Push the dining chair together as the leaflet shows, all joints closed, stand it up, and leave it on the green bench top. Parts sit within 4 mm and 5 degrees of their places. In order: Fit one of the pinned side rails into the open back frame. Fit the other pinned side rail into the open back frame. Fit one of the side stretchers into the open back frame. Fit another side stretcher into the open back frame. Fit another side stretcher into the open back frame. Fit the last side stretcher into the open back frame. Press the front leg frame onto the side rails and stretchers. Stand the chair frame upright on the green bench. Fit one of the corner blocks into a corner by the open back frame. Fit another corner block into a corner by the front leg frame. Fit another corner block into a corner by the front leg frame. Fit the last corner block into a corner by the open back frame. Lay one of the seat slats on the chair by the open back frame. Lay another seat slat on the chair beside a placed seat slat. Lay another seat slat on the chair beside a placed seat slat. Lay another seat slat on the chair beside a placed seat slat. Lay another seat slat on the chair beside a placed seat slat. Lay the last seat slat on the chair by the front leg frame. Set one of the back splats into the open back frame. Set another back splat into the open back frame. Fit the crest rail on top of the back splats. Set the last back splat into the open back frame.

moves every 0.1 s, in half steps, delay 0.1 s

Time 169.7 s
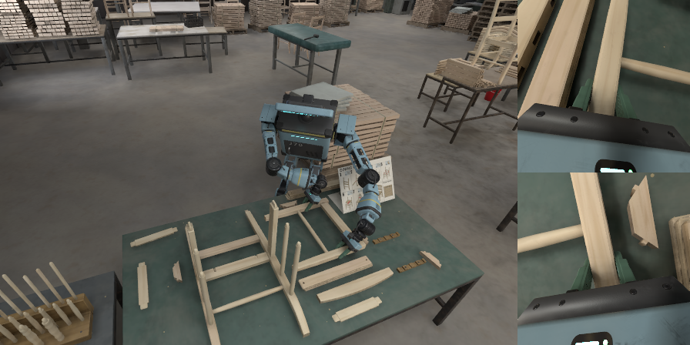C537 R579820584459590484464500593038e529761615 L613818494437573475463500593038e665754579

R503460501e506492526 L499468503e487470506
Re508500525 L500486504e483480506
Le491496504
R502498499499500498500
R502496499
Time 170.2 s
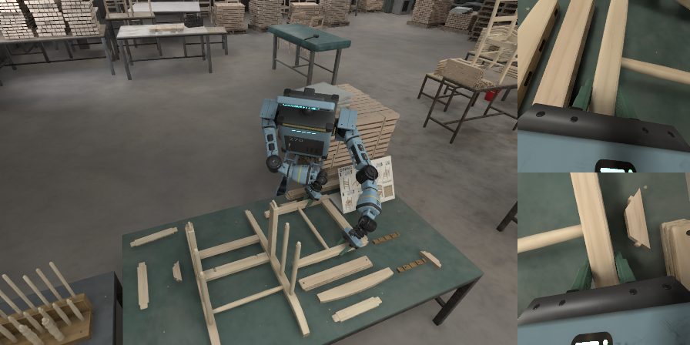C537 R579816584458590485464499593038e530761620 L613815494437573475463500593038e662750580

L498496501497502499500
R502492499 L498494501
R492474497497498499500e485484487 L501476502497498499500
R482452495497492499500e466462472 L503452507496492500500
R472436493496490500500e455440462 L505436511496490502500
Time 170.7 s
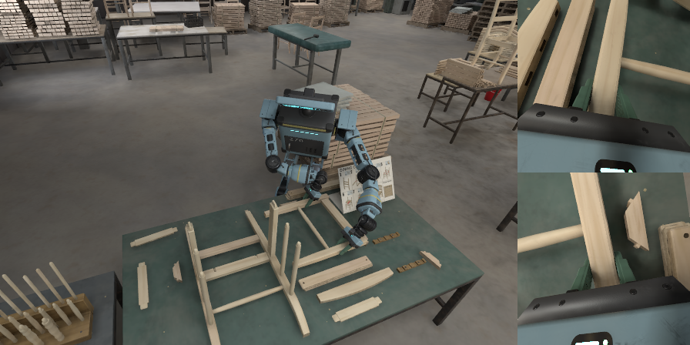C537 R577812583459590484461499592038e526757617 L613810495438574474461500592038e668749581

R469434495497488499500e452430461 L504436513496488502500
R459432489497486499500e443422465 L502436514498486501500
R449432487497482499500e436414469 L502436517498482501500
R444430485497480499500e433400472 L499434521496482502500
R444432485497480499500e433398481 L497434521498482501500
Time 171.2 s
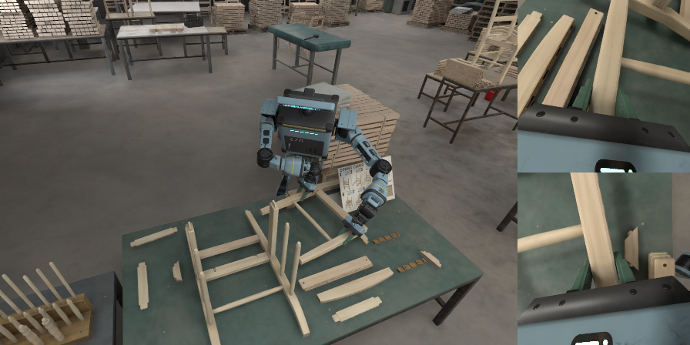C537 R565796581462590477447499585038e511737609 L615794499442573464447500585038e684741585

R442430481497482499500e433416494 L492432520497482499500
R440432480497482499500e432438506 L487436519497482499500
R439432478498482501500e431448513 L485438520498482501500
R439430478498482501500e435452518 L484436519498482501500
R440432478497484499500e437454521 L480436518497484499500
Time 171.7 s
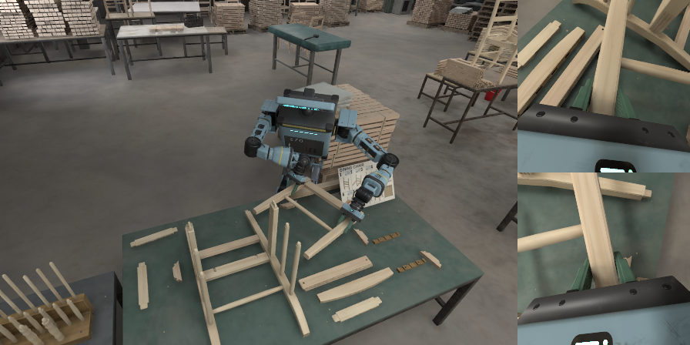C537 R548779575467590471433499574038e492720610 L612778504450573454432500574038e691732586

R440434476497484499500e439454525 L477438518499484498500
R439434474497484499500e440456529 L476438518499484498500
R439432474497484499500e440456533 L476436518499484498500
R439434474497484499500e446460535 L472440520499484498500
R438434472497484499500 L469440519497486499500
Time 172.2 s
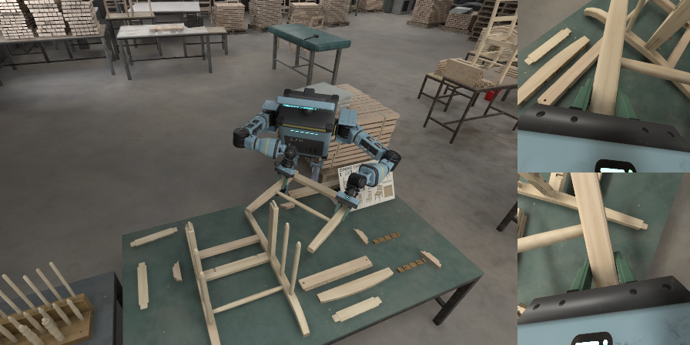C537 R531764569472590466421500562038e476710619 L606762508458573446421500561038e690727585

R440436471497484499500 L468442517499486498500
R440436471497484499500 L467442518499486498500
R439434469497484499500 L465440519499486498500
R439436469497484499500 L463442520499486498500
R439436469497484499500 L463442520499486498500
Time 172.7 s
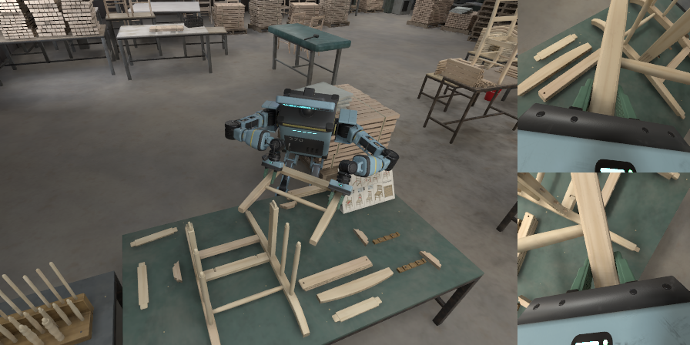C537 R514749561478590462413500549038e465703628 L597747513467573440412500548038e683722579

R438438468497484499500 L460444519497486499500
R440438467497486499500 L459444517497486499500
R438438468497486499500 L457444516499486498500
R440436471497488499500 L452442512499490498500
R439434474497492499500 L447440505499492498500
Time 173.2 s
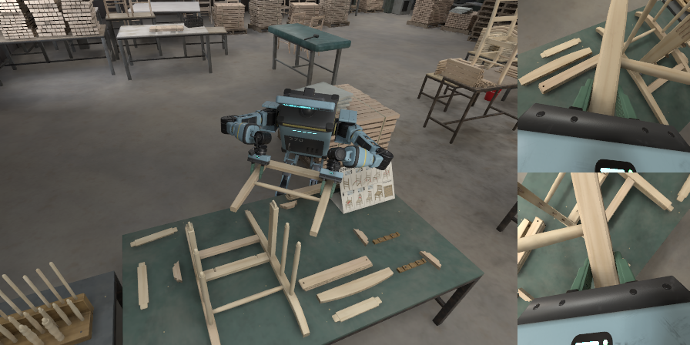C537 R497734552484590459406500535038e459699635 L586732517476573436406500535038e669716573

R440434476497494499500 L445440500499496498500
R438432477496496500500 L444440498499496498500e433454485
R437432479496498500500 L439442494
R434432483 L435442489
R434436483 L433446485
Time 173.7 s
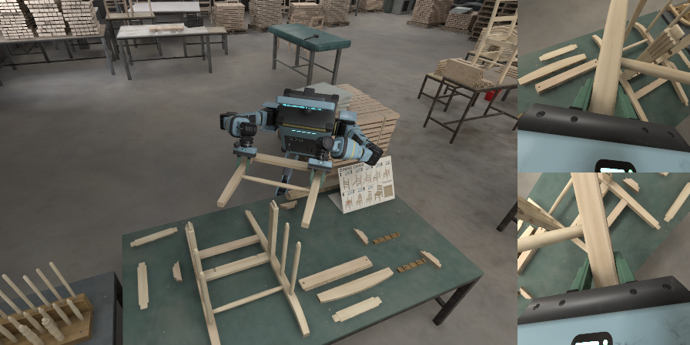C537 R480719547486590459405500531038e459694637 L570717515479573435405500531038e650705570

R432442484 L432448484
R434448483 L433456485
R434454483 L433462485
R435462485 L435470485
R440472486 L438478487
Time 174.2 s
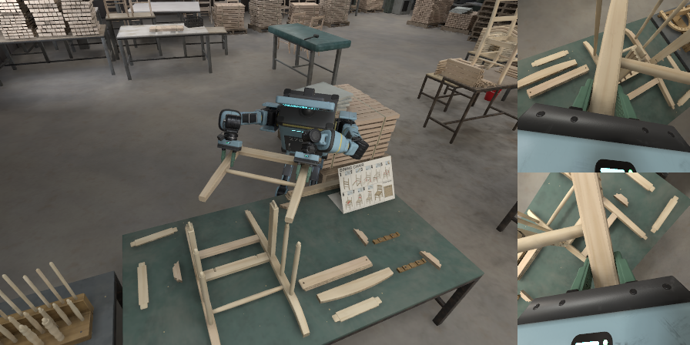C537 R461708542486590459405500531038e462690635 L552706511479574436405500531038e629697572

R460482490 L461488492
L486496498
R502490499
hold
L501498502498502496500
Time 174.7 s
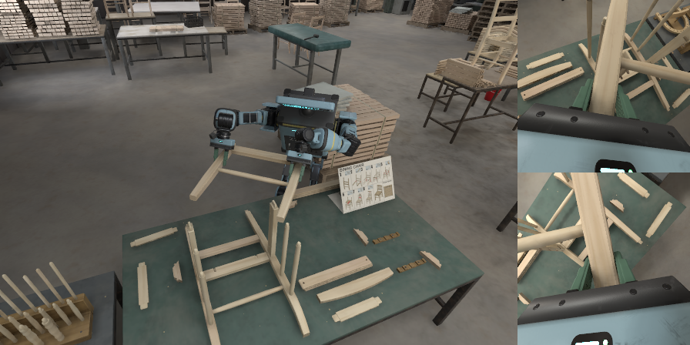C537 R456706541486590458405499531038e464689634 L547705510479573435405499531038e623695573

B501499501
B501497502
B502494504
B504491506
B505489508
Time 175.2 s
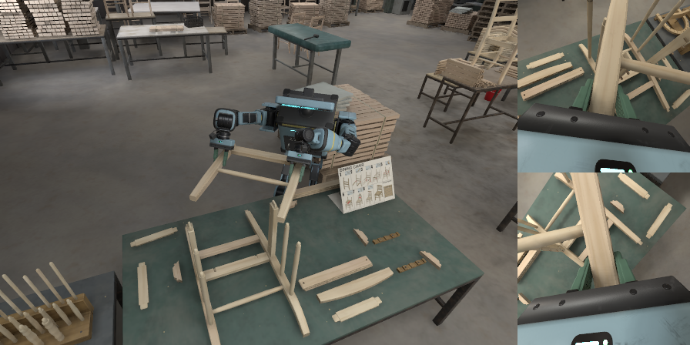C537 R456706539486590458405499530038e462689632 L546705509479573435404499530038e622695573

B506487510
B507484511
B509482513
B510480515
B511477517
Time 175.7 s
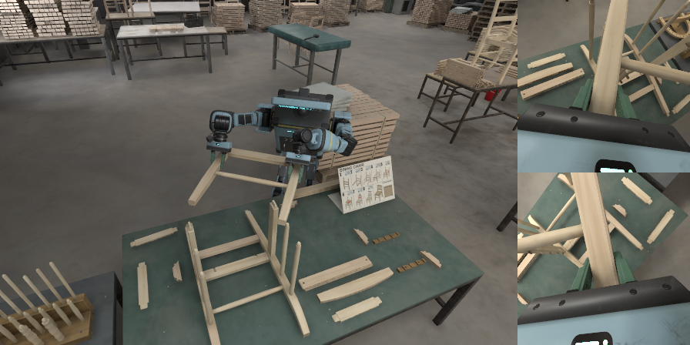C537 R453706532488590457403499526038e455689625 L545705505482573434403499525038e618695573

B512475518
B512473520
B513471521
B514470522
B516468523
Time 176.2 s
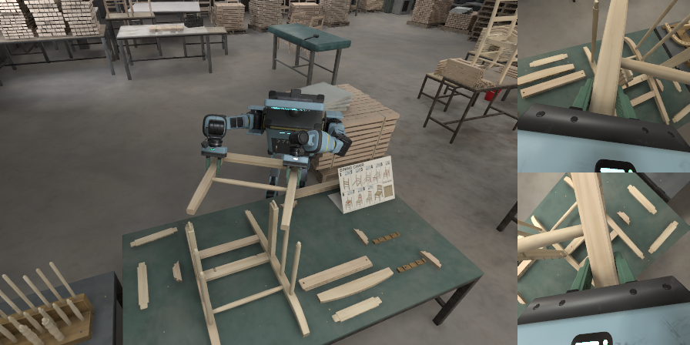C537 R449706519491590457402499518038e444689612 L543705500487573433402499518038e610695573

B516466525
B517465526
B517464527
B518463527
B518462528
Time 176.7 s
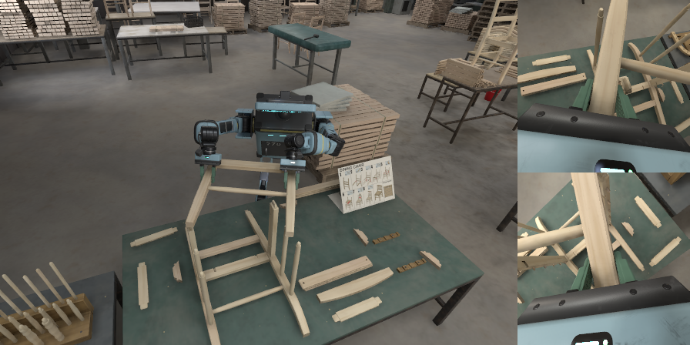C537 R445706502495590456400499509038e431689595 L541705493494573432400499508038e601695572

B519462528
B519461529
B519460529
B519460530
B519460530
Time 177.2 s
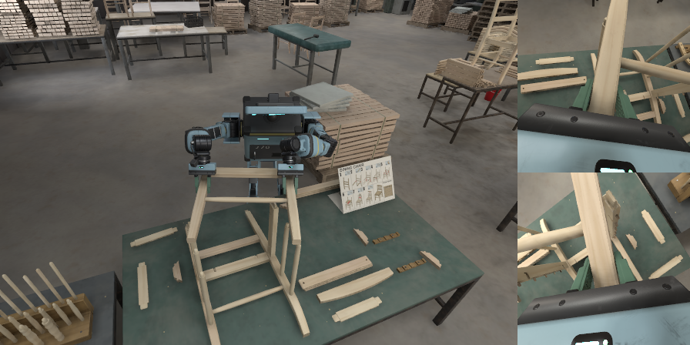C537 R443706483500590456400499498038e419689574 L539705484501573432400499497038e590695570

B519460529
B519460529
B519461529
B519462528
B519462528
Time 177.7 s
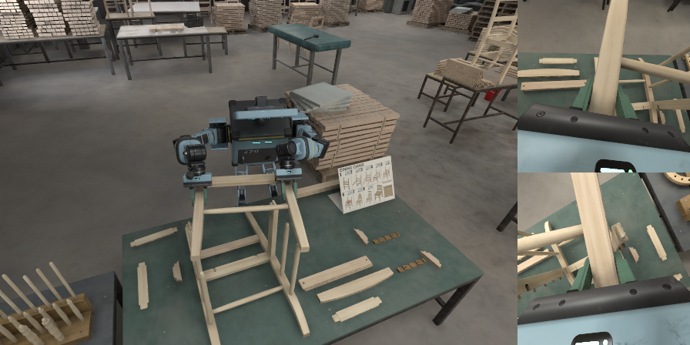C537 R443706464505590456401499487038e410689552 L538705476509573432401499486038e580695566

B518463527
B517464527
B516465526
B516466525
B515468523
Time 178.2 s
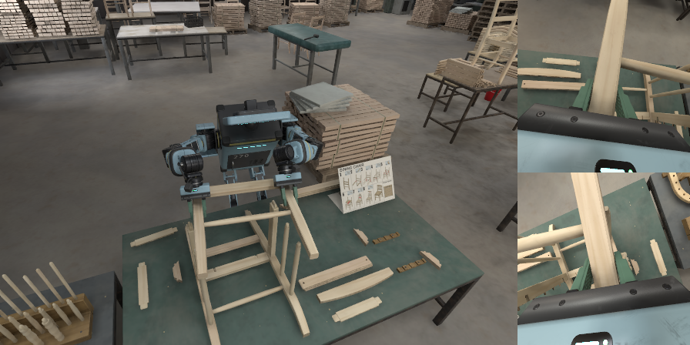C537 R446706447509590457403499477038e403689531 L539705468515573434403499477038e571695562

B514470522
R502494504 B514471521
B513473520
B512475518
B510478516
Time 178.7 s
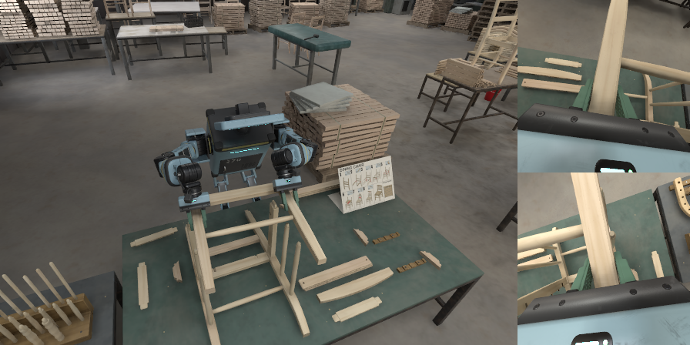C537 R448707434513590458405499470038e399689514 L540705461521573435405499469038e565695558

B509480515
B508482514
B508484512
B507486510
B505489508
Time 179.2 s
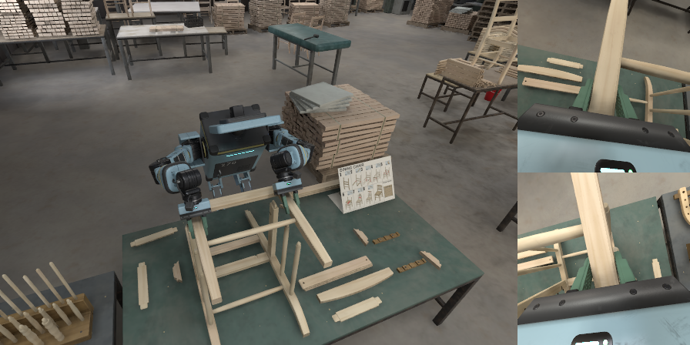C537 R450707426515590458406499465038e398689503 L541705458524573436406499465038e561695556

B503492506
B502494504
hold
hold
hold
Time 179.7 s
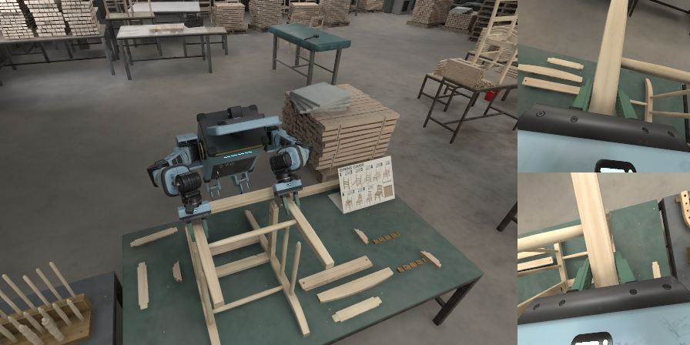C537 R451707424515590459407499464038e397689501 L540705457524573436407499464038e560695555

hold
hold
hold
R478498495500500500500 L480502494500500500500
R462504490 L463506487
R467516491 L468514489
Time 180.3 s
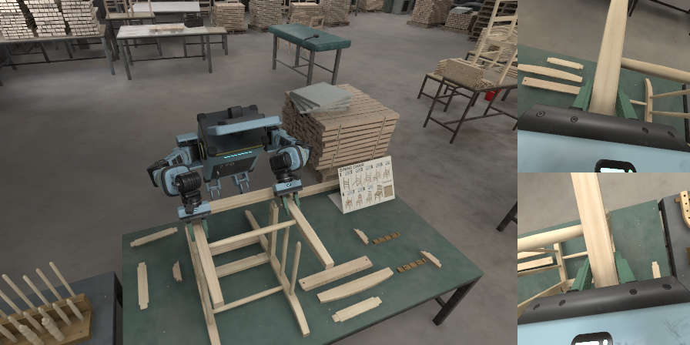C537 R448707423515590459407499464038e396690501 L538706456524573436407499464038e556695554

R486526498 L488522497
R502530504499500498500 L501530502499500498500
R504528503 L504528503
R499518503 L499516503
hold
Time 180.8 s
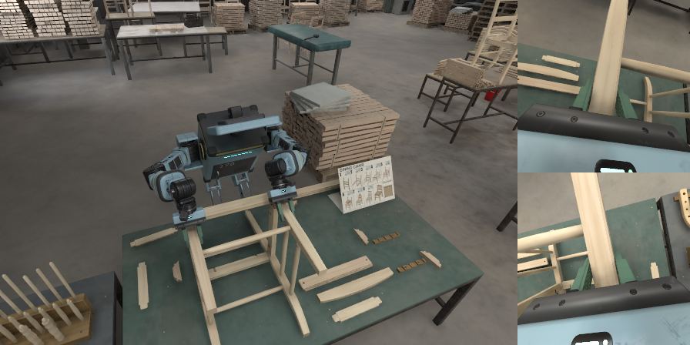C537 R446715422515590458407499464038e391695500 L536713455524573436407499464038e557699553

L499496503
R502494504
hold
hold
L499496503
